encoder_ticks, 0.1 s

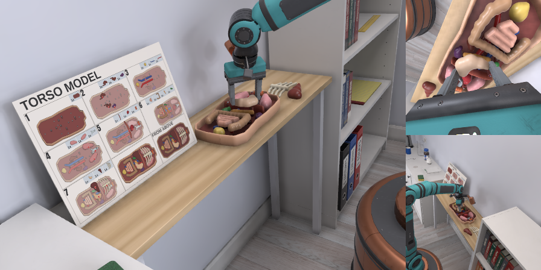R joints -2 -2 116 -12 60 69, 633 -25 829, 11 -18 -98, 88 47 1, 68. Camera 411 1032 1292, 29 -83 -47, -96 -26 -13
2029,2030,3369,1907,2732,2834,68

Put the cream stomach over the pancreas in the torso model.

2029,2032,3370,1907,2729,2833,66
